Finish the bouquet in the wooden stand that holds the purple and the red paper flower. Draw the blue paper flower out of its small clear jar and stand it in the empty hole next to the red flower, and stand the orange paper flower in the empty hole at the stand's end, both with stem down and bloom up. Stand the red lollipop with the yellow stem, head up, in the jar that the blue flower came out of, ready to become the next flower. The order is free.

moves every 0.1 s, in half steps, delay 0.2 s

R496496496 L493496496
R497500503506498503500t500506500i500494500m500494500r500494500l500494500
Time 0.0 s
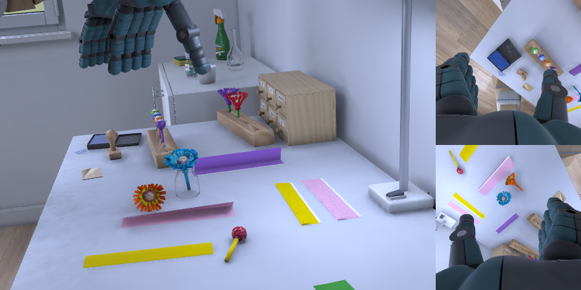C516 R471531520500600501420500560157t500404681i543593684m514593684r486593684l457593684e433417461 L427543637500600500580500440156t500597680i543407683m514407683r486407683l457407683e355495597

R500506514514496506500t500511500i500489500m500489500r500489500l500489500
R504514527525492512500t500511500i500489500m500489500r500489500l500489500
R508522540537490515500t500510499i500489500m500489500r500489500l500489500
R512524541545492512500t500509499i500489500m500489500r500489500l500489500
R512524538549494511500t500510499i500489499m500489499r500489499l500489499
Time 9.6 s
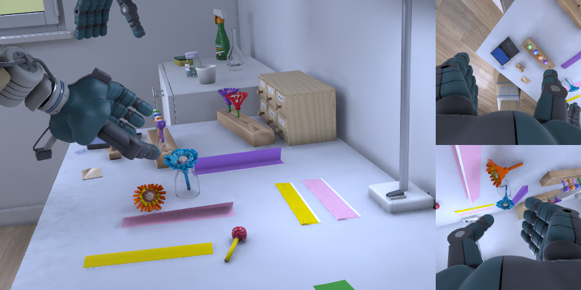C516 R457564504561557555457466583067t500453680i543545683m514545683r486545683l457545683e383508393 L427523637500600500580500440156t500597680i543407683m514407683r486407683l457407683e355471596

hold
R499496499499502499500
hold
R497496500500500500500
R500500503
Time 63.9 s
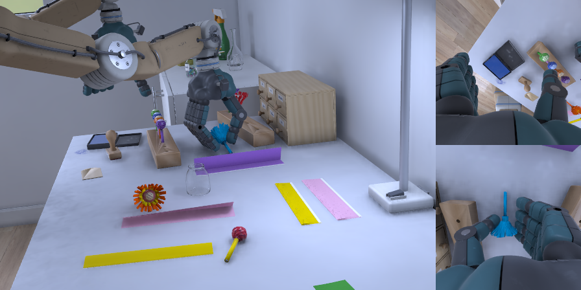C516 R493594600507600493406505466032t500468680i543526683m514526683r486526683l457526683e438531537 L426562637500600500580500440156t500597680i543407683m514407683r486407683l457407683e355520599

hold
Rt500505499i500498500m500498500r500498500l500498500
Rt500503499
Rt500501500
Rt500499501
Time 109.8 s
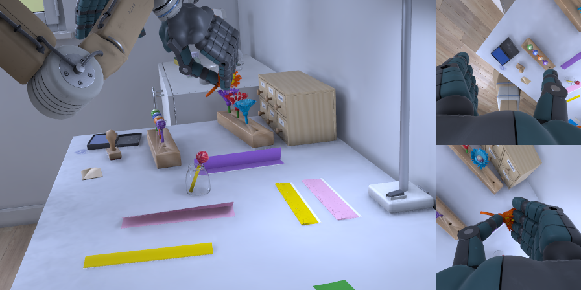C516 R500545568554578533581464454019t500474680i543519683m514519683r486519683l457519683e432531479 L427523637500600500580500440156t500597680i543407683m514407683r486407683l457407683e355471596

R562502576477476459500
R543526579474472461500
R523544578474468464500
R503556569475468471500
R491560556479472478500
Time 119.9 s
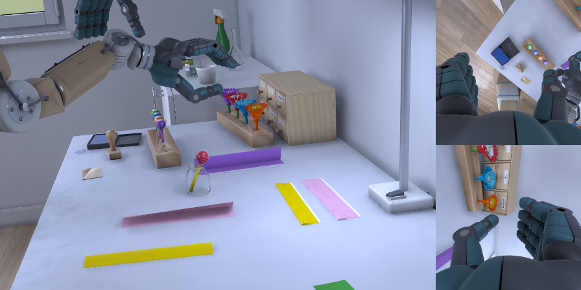C516 R495552597586534537532406513044t500464680i543534684m514534684r486534684l457534684e395544502 L427523637500600500580500440156t500597680i543407683m514407683r486407683l457407683e355472596

hold
R497498500
hold
hold
hold
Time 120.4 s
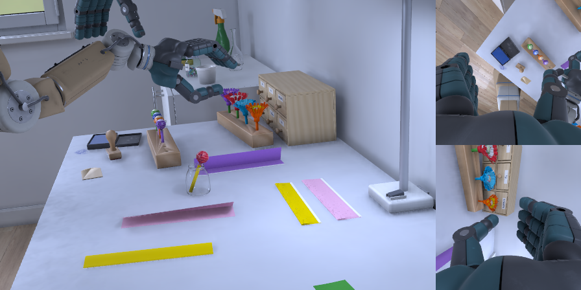C516 R495553597586534537532406513044t500464680i543534684m514534684r486534684l457534684e395544502 L427523637500600500580500440156t500597680i543407683m514407683r486407683l457407683e355472596

hold
hold
hold
hold
hold
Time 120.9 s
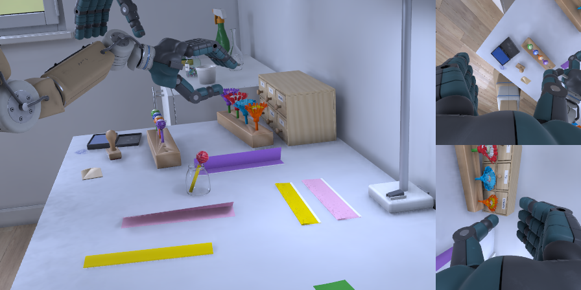C516 R495553597587534537532406513044t500464680i543534684m514534684r486534684l457534684e395544502 L427523637500600500580500440156t500597680i543407683m514407683r486407683l457407683e355472596

hold
hold
hold
hold
hold
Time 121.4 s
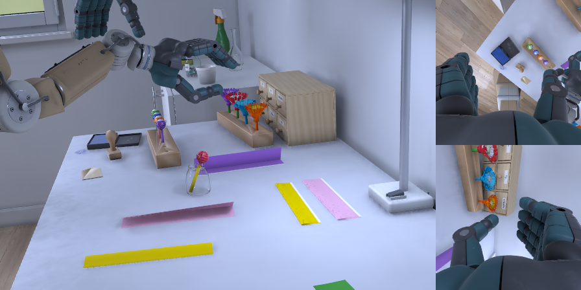C516 R495553597586534537532406513044t500464680i543534684m514534684r486534684l457534684e395544502 L427523637500600500580500440156t500597680i543407683m514407683r486407683l457407683e355472596

done
